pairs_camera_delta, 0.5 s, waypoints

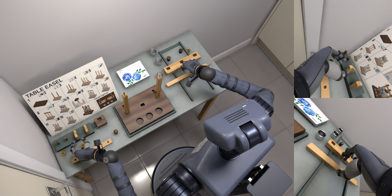R 231 -146 1503, 2 24 97, -58 -79 20, 36, tips 15 21 125, 23 72 125, 6 73 125, -10 41 66, -21 39 59. L -347 223 1333, -43 -47 77, 86 -46 20, 26, tips 15 -27 124, 24 -67 125, 6 -67 125, -10 -40 66, -21 -39 60. Base. Camera 1405, 1 -39 -92

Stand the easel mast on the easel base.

R: position x=+15 y=-11 z=+14 rotation rx=-9.0 ry=+0.2 rz=+6.0 grip=+1 thumb thumb_x=+0 thumb_y=+0 thumb_z=+0 index index_x=+0 index_y=+0 index_z=+0 middle middle_x=+0 middle_y=+0 middle_z=+0 ring ring_x=+0 ring_y=+0 ring_z=-1 little little_x=+0 little_y=+0 little_z=+0 | L: position x=+0 y=+0 z=+0 grip=-1 thumb thumb_x=+0 thumb_y=+0 thumb_z=+0 index index_x=+0 index_y=+0 index_z=+0 middle middle_x=+1 middle_y=+0 middle_z=+0 ring ring_x=-1 ring_y=+0 ring_z=+0 little little_x=+0 little_y=+0 little_z=+1
